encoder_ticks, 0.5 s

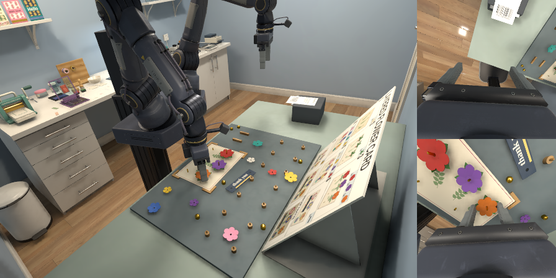R joints 13 23 -17 116 -20 34 -47, 362 -373 32, 0 0 -100, 57 -82 0, 49. L joints -22 24 -9 89 -17 73 19, 469 162 228, 0 0 -100, 0 -100 0, 110. Torso joints 503. Base. Camera 653 -888 522, -37 76 -53, 92 36 -13
2193,2314,1853,3364,1821,2432,1515,49,1796,2316,1943,3061,1859,2881,2266,110,503,0,0,2048

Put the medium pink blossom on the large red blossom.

2190,2305,1853,3362,1822,2445,1514,60,1796,2316,1943,3062,1859,2881,2266,110,503,0,0,2048
